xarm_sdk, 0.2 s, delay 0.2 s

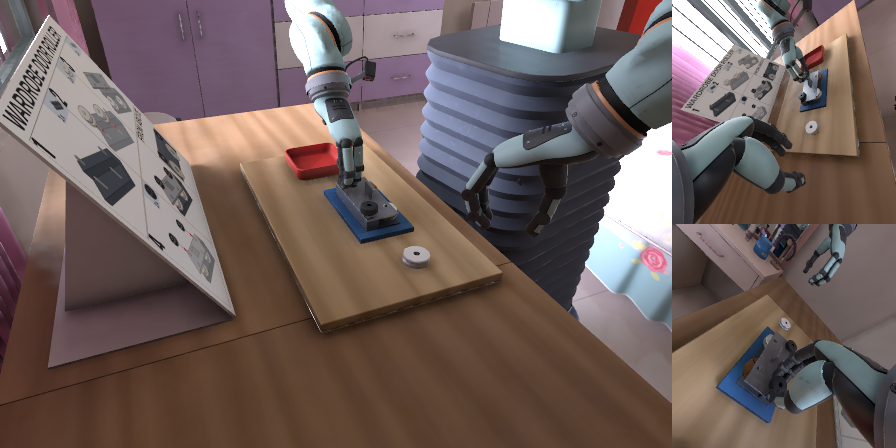R 477 55 58, 0 -1 -100, 32 95 -1, 15, tips 13 25 104, 20 52 105, 6 54 105. L 472 334 130, 0 0 -100, -54 84 0, 33, tips 12 -17 105, 20 -62 105, 5 -62 105. Base. Camera 838 569 392, -46 -69 -55, -83 56 0
right.set_servo_cartesian([476.7, 55.2, 58.3, -179.6, 0.1, 161.3])
right.set_gripper_position(161)
right.move_thumb(12.6, 25.2, 104.0)
right.move_index(20.0, 52.0, 105.4)
right.move_middle(5.5, 54.1, 104.9)
left.set_servo_cartesian([471.6, 333.9, 129.8, -180.0, 0.1, -147.2])
left.set_gripper_position(347)
left.move_thumb(12.4, -16.6, 104.7)
left.move_index(20.1, -62.1, 105.3)
left.move_middle(5.2, -62.1, 105.4)
base.move(0.0, 0.0, 0.0)

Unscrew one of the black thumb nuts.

right.set_servo_cartesian([478.7, 55.4, 59.3, -179.8, 0.1, 180.9])
right.set_gripper_position(5)
right.move_thumb(13.5, 39.7, 99.1)
right.move_index(18.4, 43.9, 102.6)
right.move_middle(5.4, 46.8, 102.1)
left.set_servo_cartesian([471.3, 333.6, 130.2, -180.0, 0.1, -147.2])
left.set_gripper_position(350)
left.move_thumb(12.3, -16.4, 104.7)
left.move_index(20.3, -62.6, 105.5)
left.move_middle(5.0, -62.5, 105.0)
base.move(-0.2, 0.0, 0.0)
